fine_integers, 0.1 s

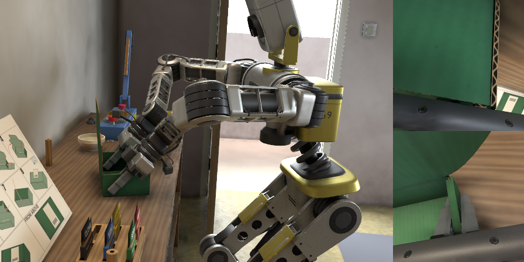R 522 -88 732, 67 5 -74, 7 -100 -1, 9. L 505 102 734, 69 6 -73, -9 100 0, 9. Base. Camera 504 1253 1203, -18 -95 -26, -98 17 5
52183,-8818,73198,-29003,-1017,-11178,881,50489,10191,73352,-1040,23808,352,904,0,0,0

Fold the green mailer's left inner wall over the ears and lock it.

52376,-8986,71951,-28929,-1012,-11531,836,50587,10239,71099,-1032,23782,360,839,4,-12,-6
